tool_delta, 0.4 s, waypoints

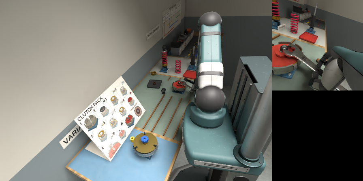R 317 768 983, -29 91 29, 66 -3 75, 6, tips 19 32 106, 19 61 107, 6 45 63. Base. Camera 809, -8 59 81, 99 13 0

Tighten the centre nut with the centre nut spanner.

R493500496500500499494t499509495i502489494m500499500 B500500500
